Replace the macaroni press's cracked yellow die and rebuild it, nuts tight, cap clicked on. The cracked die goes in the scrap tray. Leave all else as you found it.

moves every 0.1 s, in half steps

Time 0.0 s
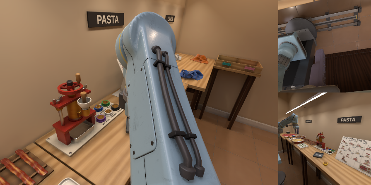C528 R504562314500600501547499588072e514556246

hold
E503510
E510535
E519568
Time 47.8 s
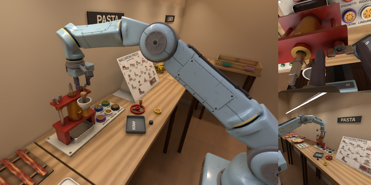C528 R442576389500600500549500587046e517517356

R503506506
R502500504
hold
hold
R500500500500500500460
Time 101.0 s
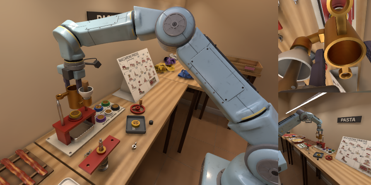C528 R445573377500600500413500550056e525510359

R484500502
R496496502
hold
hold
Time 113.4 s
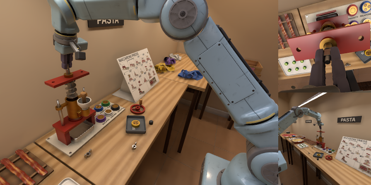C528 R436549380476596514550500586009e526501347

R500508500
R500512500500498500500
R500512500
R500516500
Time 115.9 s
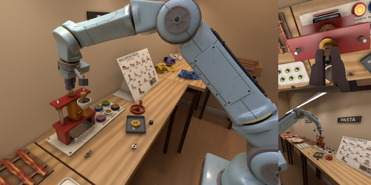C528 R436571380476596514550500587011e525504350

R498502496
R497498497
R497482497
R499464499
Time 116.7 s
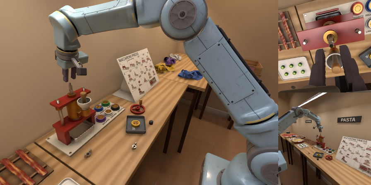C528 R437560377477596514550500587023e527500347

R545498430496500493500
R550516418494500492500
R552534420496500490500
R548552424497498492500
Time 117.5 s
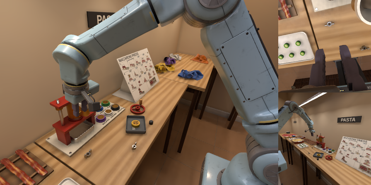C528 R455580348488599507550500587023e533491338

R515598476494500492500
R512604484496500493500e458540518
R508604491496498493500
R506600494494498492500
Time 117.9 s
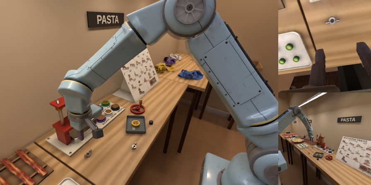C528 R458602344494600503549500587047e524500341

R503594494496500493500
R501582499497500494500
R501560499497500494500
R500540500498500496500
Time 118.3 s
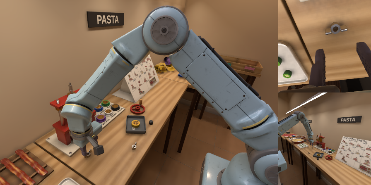C528 R458620344499600500549500587047e516510344

R500518500
R500504500
hold
hold
hold
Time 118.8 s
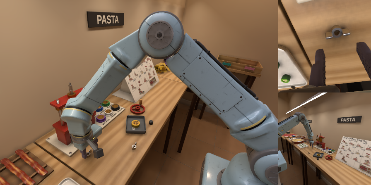C528 R458622344500600500549500587047e515512344

R490506507500496500500
R480512512500494500500
R483522509
R493526504500498500500
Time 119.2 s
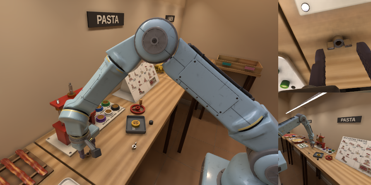C528 R455626345500600500547500589047e513515345

R499524501
R501518501
R503508503
R503502506
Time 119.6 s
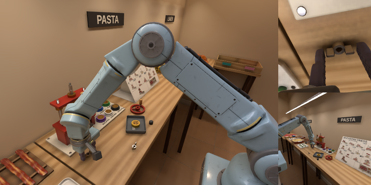C528 R455629346500600500546500589047e511517345

hold
R501500501
R500500500500500500460
R500500500500500500460
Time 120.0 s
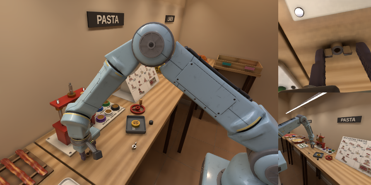C528 R456629346500600500546500589042e511517346

R500500500500500500460
R500500500500500500462
hold
hold
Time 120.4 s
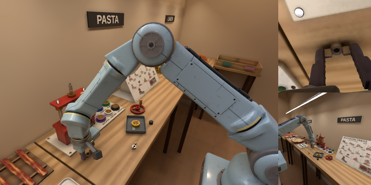C528 R456629346500600501546500589037e511517346

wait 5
R500502500
hold
hold
R500482500
R500458500
R499432501
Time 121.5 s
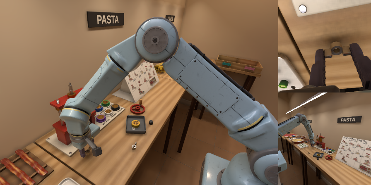C528 R456623346500600500546500589037e513515345

R499414501
R499404501500502500500e538452498
R497402500
R493404504
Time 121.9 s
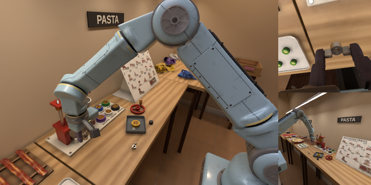C528 R455602347499600500547500588037e521504344

R489404506
R485404510499502499500
R478404512
R468414516500502500500
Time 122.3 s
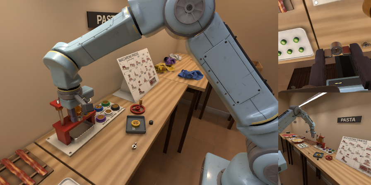C528 R451581349500600500548500588037e526499342

R457418525
R444436532500502500500
R434456537
R433480538500502500500
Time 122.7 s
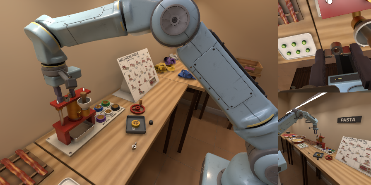C528 R439568356500600500549500587037e520504342

R434498537500502500500
R444512532500502500500
R458520524
R475516515
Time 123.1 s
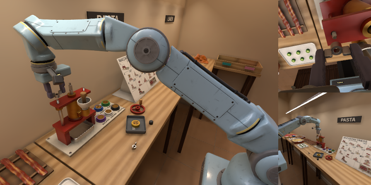C528 R428570362500600500550500587037e508520343

R489508506
hold
hold
hold
R499502501
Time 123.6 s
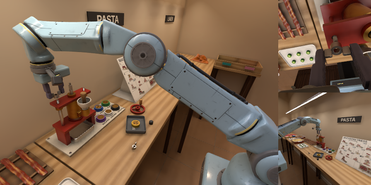C528 R427571362500600500550500587037e507522343

R500506503
R500510503
R500510503
R500510500
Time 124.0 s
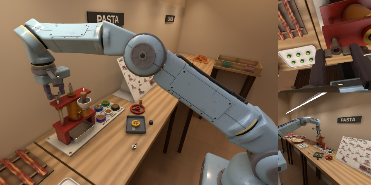C528 R427572363500600500550500587037e507523343

R500510500
R500508500
R500510500
R500512500
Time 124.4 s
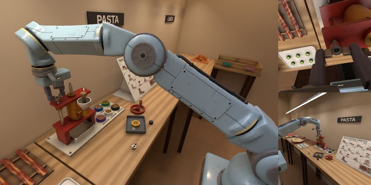C528 R427574363500600500550500587037e507523343

R499514501
R499508501
hold
hold
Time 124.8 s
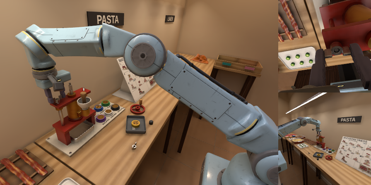C528 R427576363500600500550500587037e507523344

R499504501500500500510
R497504500500500500509
hold
R497496497
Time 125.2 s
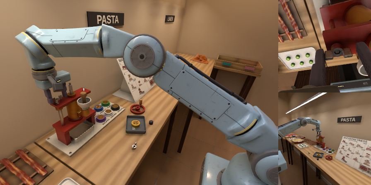C528 R427576363500600500550500587046e506524344

R498478496
R503462497
R513454498
R525458499
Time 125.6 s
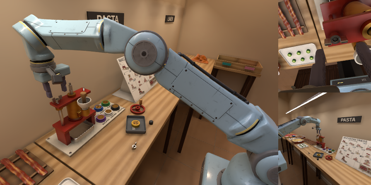C528 R429569362500600500550500587046e507521342

R544470498
R561482494e564422514
R572492494
R583500494
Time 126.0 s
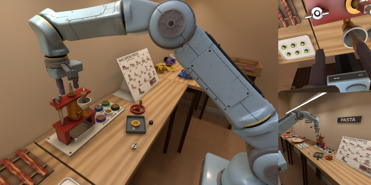C528 R442565361500600500550500587046e520506345

R593506492500498500500
R602514492
R604522492
R604532492
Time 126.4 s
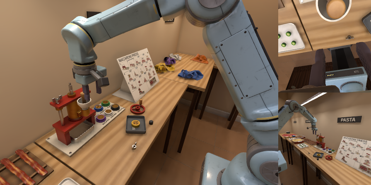C528 R464569360499600500550500587046e537491344

R602536492
R597544493
R596552492
R592560494
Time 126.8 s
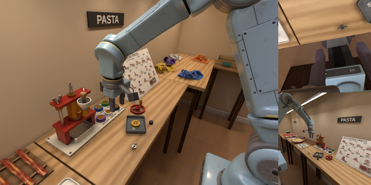C528 R485579358499600500550500587046e550483341

R583566494
R573578495
R562586496
R545594496500498500500
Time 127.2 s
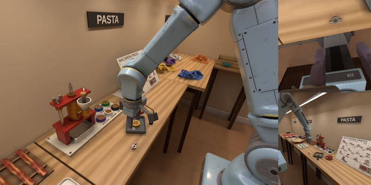C528 R500597357500600500550500587046e552482343

R534600496
R521598498
R511592500
R504574498
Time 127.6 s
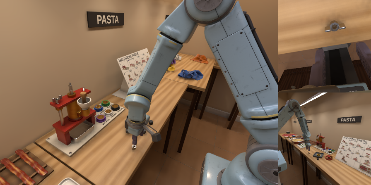C528 R504618357500600500549500587046e540491349

R500550500
R500524500
hold
hold
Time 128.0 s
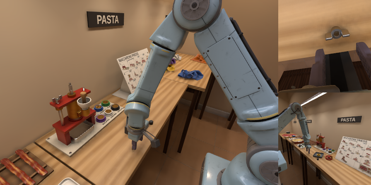C528 R504622356500600500549500587046e534495350

R492504506500496500500
R483510509500492500500
R485520507500492500500
R493526504500494500500
